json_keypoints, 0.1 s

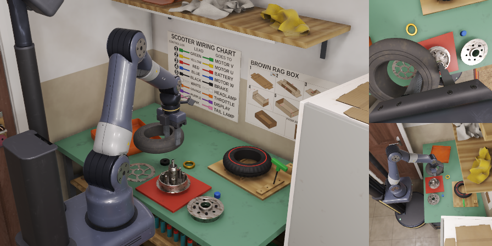R 448 135 200, 0 -3 -100, 3 -100 3, 44. Base. Camera -595 -1011 1060, 62 64 -45, 72 -70 -1
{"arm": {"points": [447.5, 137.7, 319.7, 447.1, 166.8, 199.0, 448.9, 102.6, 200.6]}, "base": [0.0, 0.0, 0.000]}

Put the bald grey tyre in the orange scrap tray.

{"arm": {"points": [462.2, 193.9, 310.1, 462.0, 220.8, 190.0, 463.6, 166.4, 190.1]}, "base": [0.1, -0.1, 0.000]}
